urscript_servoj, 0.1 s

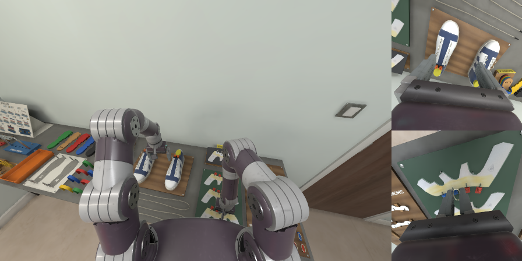R joints -14 26 62 108 2 -16 25, 243 -144 47, 0 -1 -100, 22 98 -1, 17. L joints 4 26 15 101 0 38 -4, 455 215 250, 0 0 -100, 0 100 0, 94. Torso joints 812. Base. Camera 25 3 885, 72 1 -69, 2 -100 0
servoj([-0.2512, 0.4612, 1.0781, 1.8841, 0.0367, -0.2770, 0.4388]) # right
rq_move(208) # right
servoj([0.0644, 0.4535, 0.2656, 1.7595, -0.0011, 0.6631, -0.0637]) # left
rq_move(0) # left
set_torso([0.812])
set_base([0.000, 0.000, 0.0000])

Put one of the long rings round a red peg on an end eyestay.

servoj([-0.3408, 0.5058, 1.0679, 1.8292, -0.0035, -0.2608, 0.5673]) # right
rq_move(215) # right
servoj([0.0643, 0.4535, 0.2655, 1.7594, 0.0002, 0.6634, -0.0647]) # left
set_base([0.000, 0.000, 0.0005])
